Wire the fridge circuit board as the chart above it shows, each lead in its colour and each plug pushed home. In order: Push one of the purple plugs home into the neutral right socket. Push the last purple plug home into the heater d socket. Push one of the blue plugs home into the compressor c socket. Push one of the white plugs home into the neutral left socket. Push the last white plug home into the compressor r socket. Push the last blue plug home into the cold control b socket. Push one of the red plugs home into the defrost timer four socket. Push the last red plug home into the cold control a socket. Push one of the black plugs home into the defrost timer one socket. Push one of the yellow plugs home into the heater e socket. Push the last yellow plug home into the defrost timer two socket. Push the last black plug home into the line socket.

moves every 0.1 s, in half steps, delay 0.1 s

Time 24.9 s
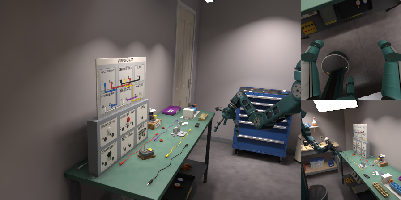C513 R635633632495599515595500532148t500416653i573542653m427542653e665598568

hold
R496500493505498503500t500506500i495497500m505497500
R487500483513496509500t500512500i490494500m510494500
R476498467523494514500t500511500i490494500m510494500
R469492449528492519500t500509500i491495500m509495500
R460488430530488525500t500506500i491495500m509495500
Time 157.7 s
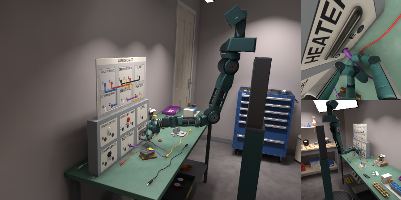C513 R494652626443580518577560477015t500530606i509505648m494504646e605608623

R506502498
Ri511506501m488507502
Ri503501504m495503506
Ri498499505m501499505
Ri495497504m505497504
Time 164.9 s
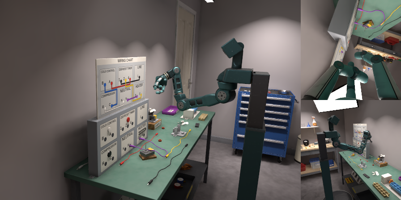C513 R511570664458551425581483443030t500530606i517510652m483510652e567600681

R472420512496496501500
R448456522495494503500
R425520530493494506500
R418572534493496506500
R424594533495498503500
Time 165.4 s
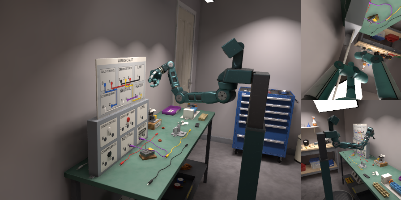C513 R496566670460546421584483448030t500530606i517510652m483510652e563591681

R434602530497502503500
R441606526
R448612522
R454616521502504499500
R461618519504506499500
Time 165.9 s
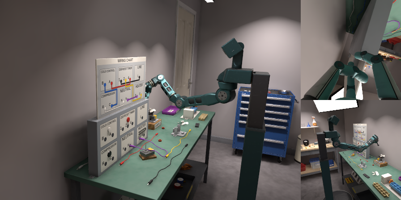C513 R482592676460544420584483448030t500530606i517510652m483510652e563598678

R469618515506506498500
R476618511505506497500
R481620507507506494500
R487618506
R492612502505502497500
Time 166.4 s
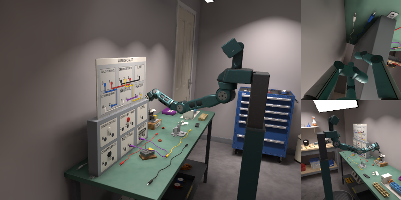C513 R475624679458549424581483444030t500530606i517510652m483510652e564606675

R497594503
R501566502502502499500
R501538502
R500516500
hold
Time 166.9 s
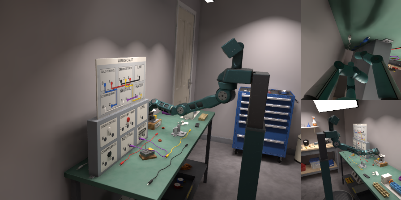C513 R474643680458551425580483443030t500530606i517510652m483510652e565610673

hold
Rt500494515i493496500m498501500
Rt500481531
Rt500473535
Rt500470528
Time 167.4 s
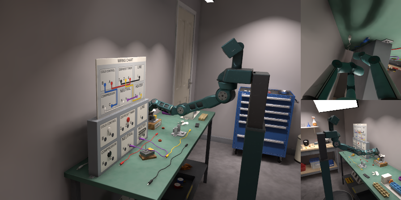C513 R474643680458551425580483443020t500519628i512507653m482511652e565610673

Rt500477517
Rt500484510
hold
Rt500496502
Rt500498501
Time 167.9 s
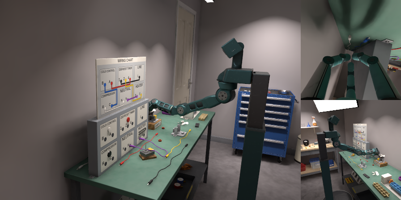C513 R474643680458551425580483443013t500489652i511506652m481511652e565610673

hold
Rt500499501
hold
R499500498
R492502486502500499500
R484504469503500497500
R481502461505500497500
R481502460506502498500
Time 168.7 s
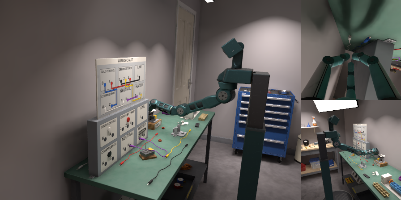C513 R472643676458552426580483443014t500488653i511506652m481511652e564612670

R481502461504502499500
R482502463504502499500
R484500463
R487502466504500501500
R492500479
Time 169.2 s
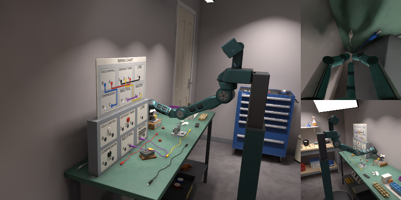C513 R467644666458556429579484441014t500488653i511506652m481511652e562616663

hold
hold
hold
Ri512507499
Ri515509502
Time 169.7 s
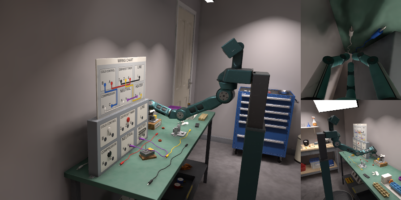C513 R467644664458556429579485441014t500488653i511506652m481511652e562616662

Ri526515507
Ri526515505
Ri526515502
Ri527515498
Ri526515496
